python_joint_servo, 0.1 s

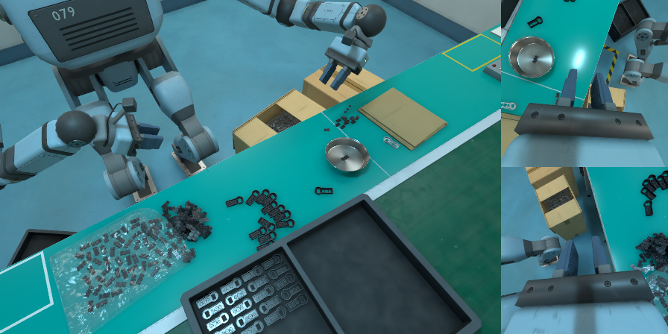R joints 34 24 -43 117 -112 70 -22, 489 -11 886, 8 80 -59, 99 -11 -1, 26. L joints 28 52 -8 91 -81 93 -60, 590 465 915, 15 -72 -68, -98 -22 2, 26. Torso joints 196. Camera 1045 -44 1452, -50 27 -82, 52 85 -3
right.servo_j([0.599, 0.423, -0.751, 2.044, -1.949, 1.230, -0.389])
right.gripper.move(0.026)
left.servo_j([0.489, 0.907, -0.137, 1.593, -1.416, 1.619, -1.054])
left.gripper.move(0.026)
torso.move(0.196)

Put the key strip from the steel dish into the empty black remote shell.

right.servo_j([0.591, 0.421, -0.757, 2.043, -1.954, 1.221, -0.398])
left.servo_j([0.653, 0.820, -0.252, 1.372, -1.462, 1.703, -1.228])
